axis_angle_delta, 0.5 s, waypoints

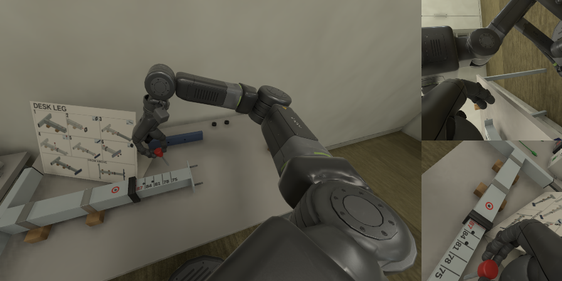R 435 -118 205, -12 -22 -97, 33 91 -25, 18, tips 15 29 124, 24 62 125, 6 63 125, -10 43 56, -22 41 51. L 216 392 174, 49 -57 -66, 77 64 1, 81, tips 15 2 124, 23 -94 125, 6 -95 125, -10 -41 66, -22 -40 59. Base. Head -37 42. Camera 80 -49 577, 55 -45 -70, -61 -79 3

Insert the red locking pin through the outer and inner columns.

right position: 3.1 15.7 -1.0; rotation: 0.89 -0.45 0.08 14.3; gripper: 0.3; thumb: 0.1 1.3 -0.3; index: -0.1 -0.6 -0.2; middle: 0.0 -0.7 -0.2; ring: 0.0 0.0 0.0; little: 0.1 -0.1 0.1
left position: 0.0 0.0 0.0; gripper: 8.2; thumb: 0.0 0.1 0.0; index: 0.0 -0.1 0.0; middle: 0.0 -0.1 0.0; ring: 0.0 0.0 0.0; little: 0.0 0.0 -0.1
base: 0.0 0.0 0.0
